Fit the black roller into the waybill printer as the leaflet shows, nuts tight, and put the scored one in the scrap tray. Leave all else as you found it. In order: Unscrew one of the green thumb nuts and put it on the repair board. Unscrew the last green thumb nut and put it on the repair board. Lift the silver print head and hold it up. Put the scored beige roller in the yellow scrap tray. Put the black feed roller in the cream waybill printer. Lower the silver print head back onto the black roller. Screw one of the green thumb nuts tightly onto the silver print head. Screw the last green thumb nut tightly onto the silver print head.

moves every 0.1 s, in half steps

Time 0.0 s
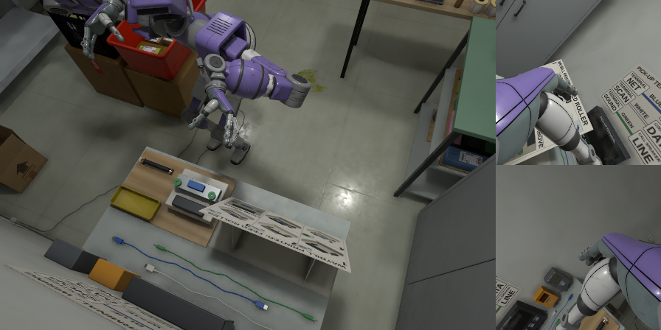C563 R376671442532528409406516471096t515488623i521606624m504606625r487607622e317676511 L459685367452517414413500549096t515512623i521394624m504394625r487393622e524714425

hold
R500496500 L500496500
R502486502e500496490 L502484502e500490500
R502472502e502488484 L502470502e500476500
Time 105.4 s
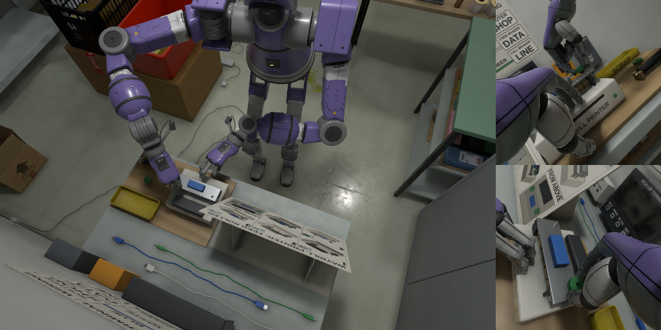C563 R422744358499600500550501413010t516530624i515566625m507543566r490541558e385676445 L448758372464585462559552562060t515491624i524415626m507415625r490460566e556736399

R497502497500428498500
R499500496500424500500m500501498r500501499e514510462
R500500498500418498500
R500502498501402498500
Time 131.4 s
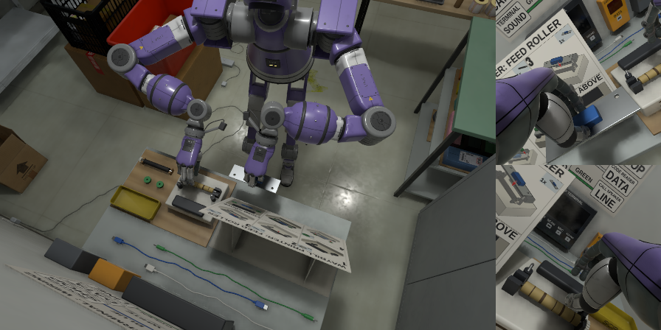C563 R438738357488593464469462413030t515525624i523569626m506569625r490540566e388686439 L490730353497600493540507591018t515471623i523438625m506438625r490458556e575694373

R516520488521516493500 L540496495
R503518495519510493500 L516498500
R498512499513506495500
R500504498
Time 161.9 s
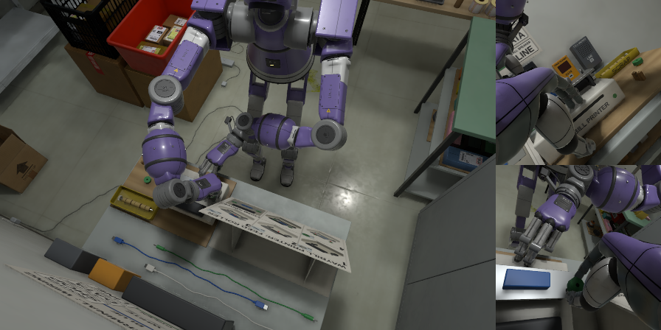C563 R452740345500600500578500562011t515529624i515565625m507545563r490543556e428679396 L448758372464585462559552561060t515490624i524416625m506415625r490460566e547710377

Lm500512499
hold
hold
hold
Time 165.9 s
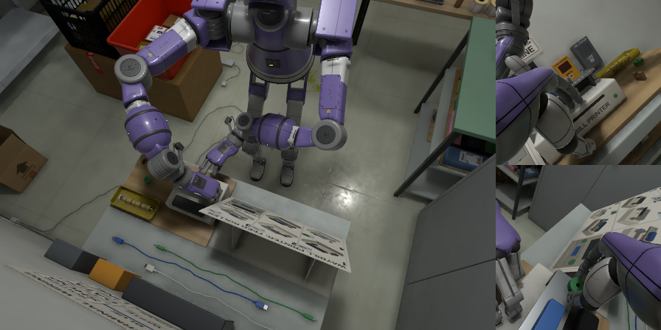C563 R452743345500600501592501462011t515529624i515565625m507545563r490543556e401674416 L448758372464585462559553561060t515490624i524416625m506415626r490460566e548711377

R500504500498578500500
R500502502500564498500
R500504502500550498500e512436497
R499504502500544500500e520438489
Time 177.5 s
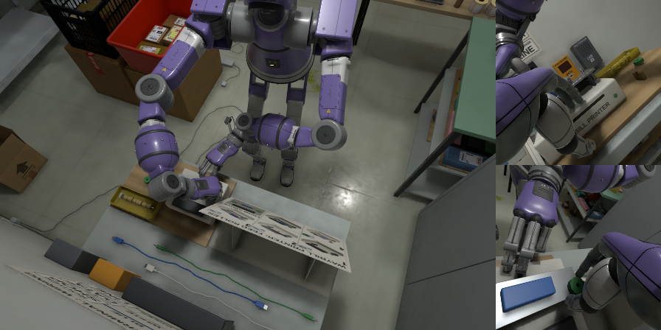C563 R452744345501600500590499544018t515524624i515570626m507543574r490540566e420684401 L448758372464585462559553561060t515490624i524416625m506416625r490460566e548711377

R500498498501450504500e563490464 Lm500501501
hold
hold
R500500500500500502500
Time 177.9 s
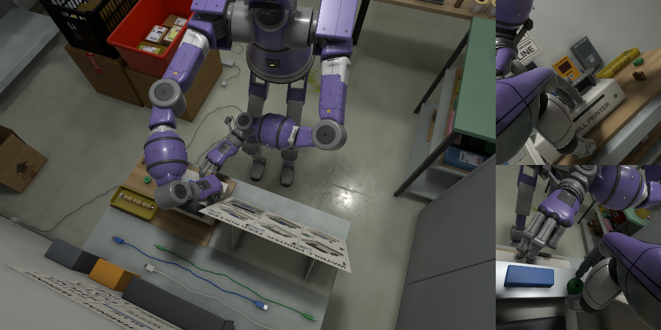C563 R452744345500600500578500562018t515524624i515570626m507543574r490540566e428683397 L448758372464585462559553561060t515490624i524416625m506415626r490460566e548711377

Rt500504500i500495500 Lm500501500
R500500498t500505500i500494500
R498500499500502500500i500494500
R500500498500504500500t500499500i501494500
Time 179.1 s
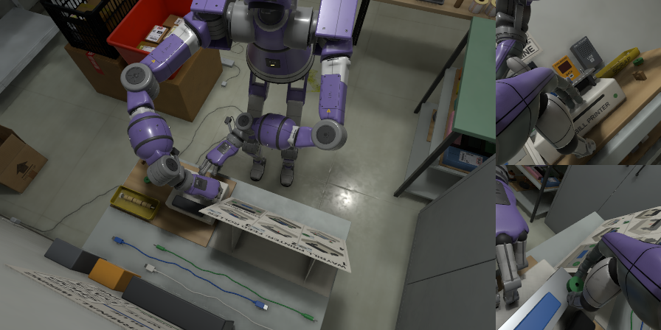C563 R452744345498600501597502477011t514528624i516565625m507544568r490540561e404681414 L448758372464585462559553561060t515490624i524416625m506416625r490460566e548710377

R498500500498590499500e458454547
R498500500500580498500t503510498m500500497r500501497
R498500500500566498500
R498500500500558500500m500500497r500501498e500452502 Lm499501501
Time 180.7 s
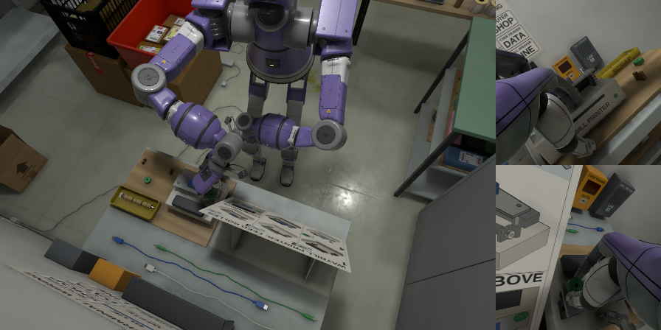C563 R452744345502600499410501457012t515528624i515564626m507545563r490543556e418673401 L448758372464585462559553561060t515490624i524416625m507416625r490460566e548711377

hold
hold
hold
R500500500500490500500t501506498i501494498
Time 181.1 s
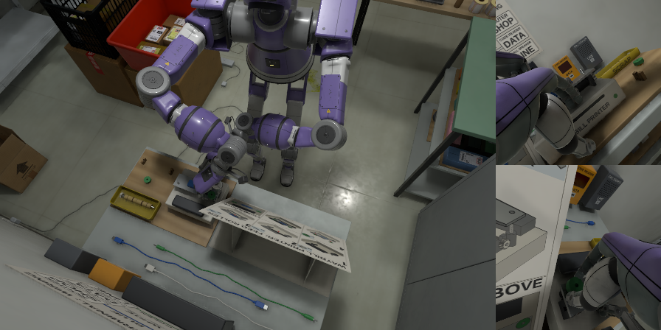C563 R452744345500600500407500463011t515528624i515564626m507545563r490543556e420674400 L448758372464585462559553561060t515490624i524416625m507416625r490460566e548711377

R500500500500476500500t500501500i500499500
R500500500500446500500t500499500i500501500e463484525
R500500500500416500500t499498500i500501500
R498500500500404500500t499498500i500501500e436480552 Lm499501500
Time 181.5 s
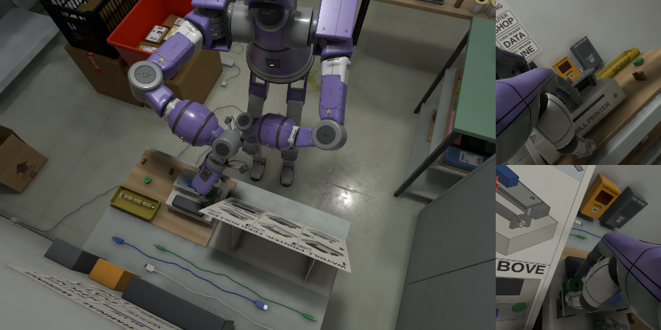C563 R452744344500600500427500431014t516526625i515567626m507545563r490543556e413671405 L448758372464585462559553561060t515490624i524416625m507415625r490460566e548711377

R499502502500400498500t499497500i500502500
R500500500500402498500t500497500i500504500m500499504r500499503e442486559
R500500500500402500500m500499506r500499505
R500500500500408500500m499500507r500499505
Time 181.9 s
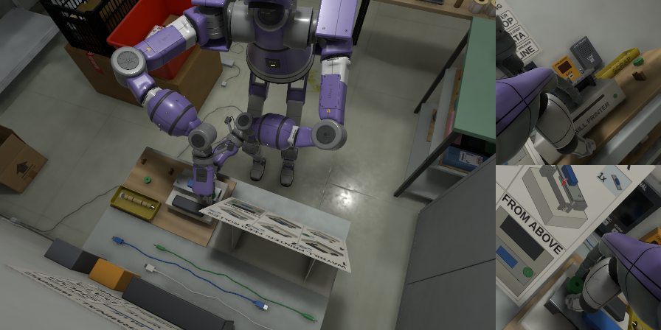C563 R452744345500600501493501400018t515523625i515570626m507544566r490542558e401668416 L448758372464585462559553561060t515490624i524416625m506415625r490460566e548711377

R498500500501418498500m499500506r500499505e485474522
R498498499501426498500m500500505r500499505e498460509
R498498499500436498500r500499504
R499498496500444498500m500500502r500499503e497510503
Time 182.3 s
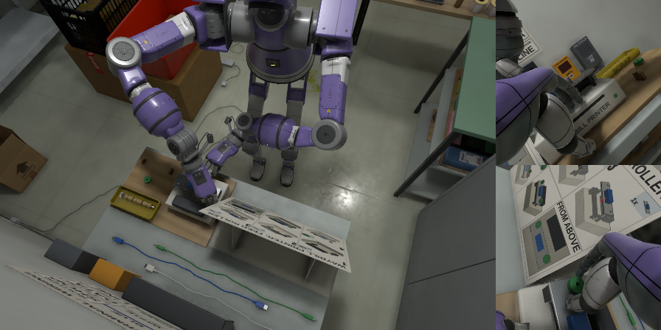C563 R452744345500600501547501412019t515523624i515571626m507543573r490541564e400663419 L448758372464585462559553561060t515490624i524416625m506416625r490460566e548710377

R499500496500444498500m500500502e489548507 Lm501501500
R498500499500438500500e489576507
R498500500500430500500e500584500
R498500500500426500500
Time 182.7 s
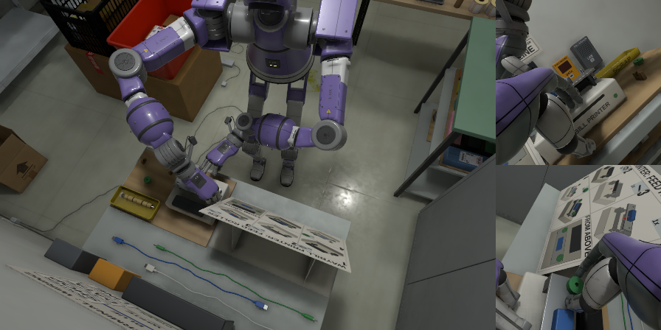C563 R452744345499600501581501441019t515523624i515571626m507543574r490540566e398676419 L448758372464585462559553561060t515490624i524416625m507415625r490460566e548711377

R500502500500414500500
R502502500500402500500
R502502500500398500500
R502502500500402500500e586504428
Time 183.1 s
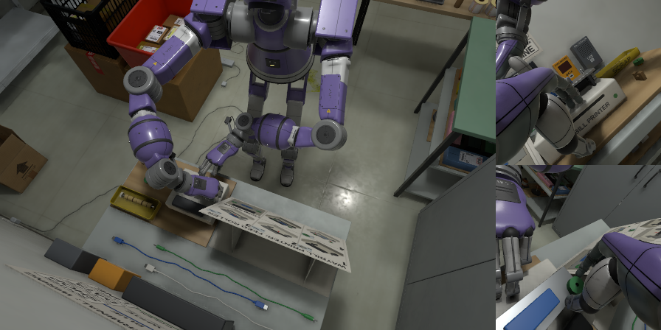C563 R452744345500600500600500506019t515523624i515571626m507543574r490540566e409684409 L448758372464585462559553561060t515490624i524416625m507415625r490460566e548711377

R502500500500400500500 Lm500502500
R500498498499408502500
R500500500501444504500e569490461
R498498499501480504500 Lm499502500
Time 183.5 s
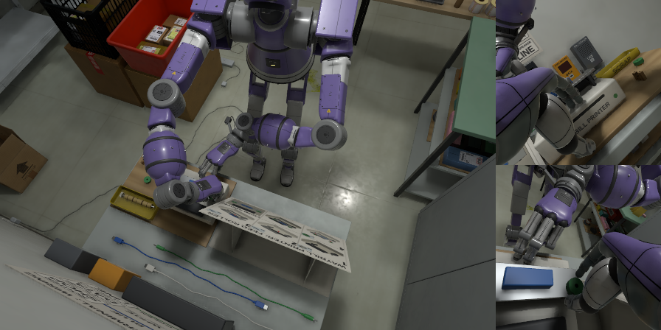C563 R453744345501600500579499561019t515523624i515571626m507543574r490540566e428683397 L448758372464585462559553561060t515490624i524416625m507415625r490460566e548710377

hold
hold
hold
Rt500501500i500498500
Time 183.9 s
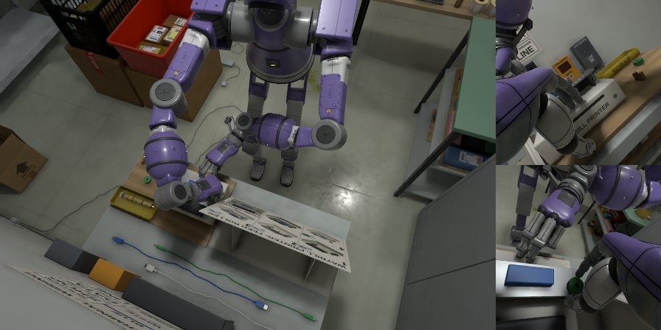C563 R452744345500600500578500562019t515523624i515571626m507543574r490540566e429683396 L448758372464585462559553561060t515490624i524416625m506415625r490460566e548710377

Rt500505500i500494500
R500502500498502500500i500494500
R500502500498504500500t500505500i500493500
R500500498500508500500t500505500i500498500
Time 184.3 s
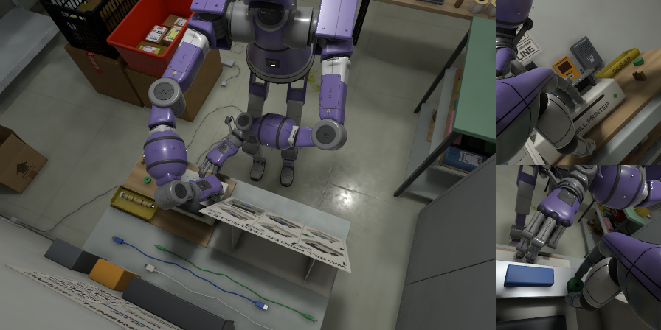C563 R452744345500600500579501561013t515527625i515566626m507543574r490540566e427683397 L448758372464585462559553561060t515490624i524416625m506416625r490460566e548710377

R500500498500516500500t500504499i500494498
R500502500500528500500t500507498i501490497m500500497r500500498
R500502500500562500500t501511497i502486496r500500497
R498500499500594500500i502488497m500500497e404494564
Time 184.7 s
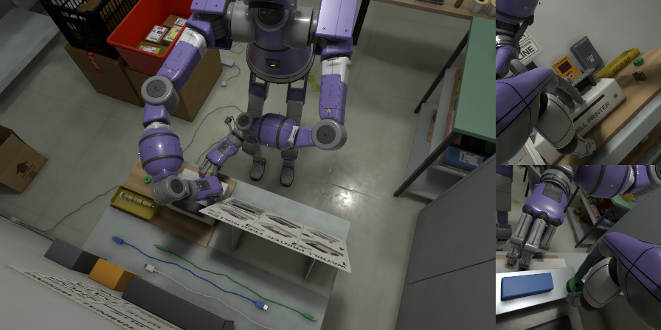C563 R452744345499600500592501539011t514528624i515564625m507543572r490540564e419683401 L448758372464585462559553561060t515490624i524416625m506415625r490460566e548710377

R498500499500608500500t502512497i502488497m500500497r500500497
R498500500500610498500m500500497r500500497
R498500500498600499500t502511497m500500497e435472563 Lm501502500
R498500500498590499500m500500497r500501497e457450543
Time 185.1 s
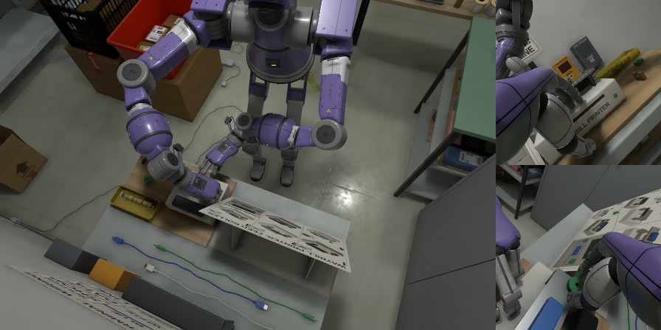C563 R452744345499600501593502464011t514529624i515565626m507544569r490540561e401679416 L448758372464585462559553561060t515490624i524416625m506416625r490460566e548711377

R498500500500584498500
R498500500500570498500m500500497r500501497
R500500500500562500500
R500500502500560500500m500500497r500501498e500474502
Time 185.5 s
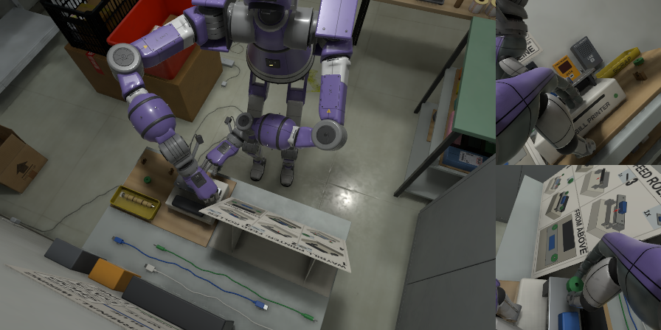C563 R452744345500600501560501420011t515529624i515565626m507544566r490542557e398668420 L448758372464585462559553561060t515490624i524416625m507416625r490460566e548711377

R500500502500562500500
R500500500500566500500
R500500500500572500500t503510497m500501499r500501499
R500500500500584500500 Lm500502500
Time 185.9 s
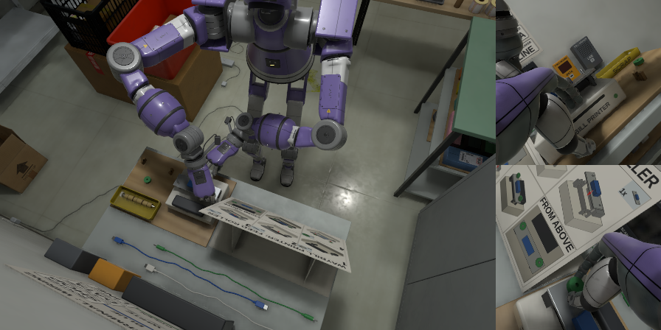C563 R452744345501600501516501401011t514529624i515565626m507544564r490543556e398669419 L448758372464585462559553561060t515490624i524416625m507416625r490460566e548711377

R500500500500600500500
R500500500500610502500e550516443
R500500500500612502500
R500500500500612502500e573516435 Lm500502500
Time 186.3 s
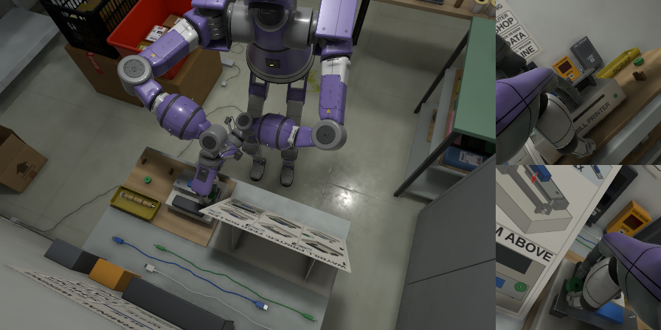C563 R452744344501600500443501418012t515528624i515564626m507545563r490543556e408673409 L448758372464585462559553561060t515490624i524416625m507416625r490460566e548711377

R500500500502612501500
R502500501502584501500
R502500501502540501500 Lm499501500
Rt504512498
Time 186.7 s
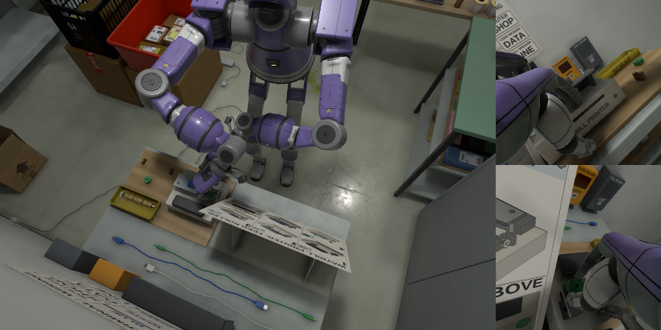C563 R452744344501600499407501463012t514528624i516564626m507545563r490543556e419677401 L448758372464585462559553561060t515490624i524416625m506416625r490460566e548710377

hold
hold
hold
Lm500502500
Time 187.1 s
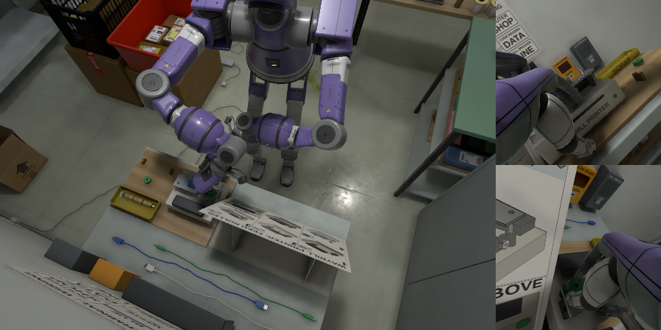C563 R452744345501600500407501463011t515528624i515564626m507545563r490543556e419677401 L448758372464585462559553561060t515490624i524416625m506416625r490460566e548710377

hold
hold
R502500500500490500500t502508498i501492498 Lm501501500
R500500500500476500500t500502499i500498499e485488508
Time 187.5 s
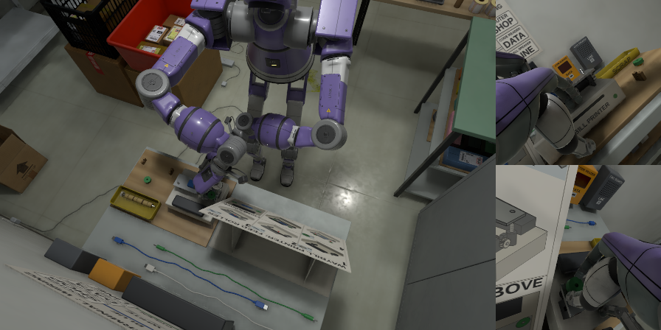C563 R452744345501600500408501461011t516528624i515565626m507545563r490543556e419677401 L448758372464585462559553561060t515490624i524416625m506416625r490460566e548710377

R500500500500446500500t500499500i500501500
R500500498500418500500t499498500
R500500500500402500500t500498500i501501500e438480552
R498500500500400500500t499497500i500501500
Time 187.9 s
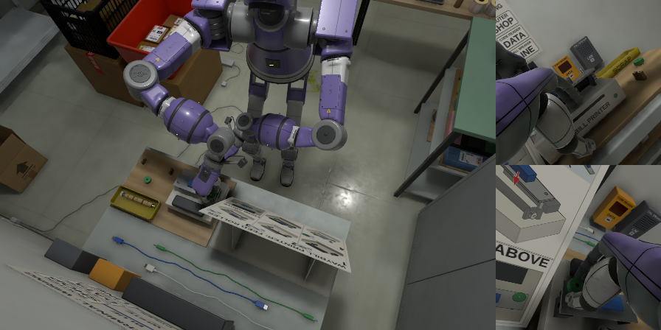C563 R452744344500600501442501419015t516526624i515567626m507545563r490543556e409673408 L448758372464585462559553561060t515490624i524416625m507416625r490460566e548711377

R498500500500402498500t500496500i500505500m500499502r500499502 Lm499502500
R498502500500400498500t500497500i500504500m500499506r500499505e451486555
R498500500500408498500t500499500r500499505
R498500500501416498500m499500506r500499505e481472525
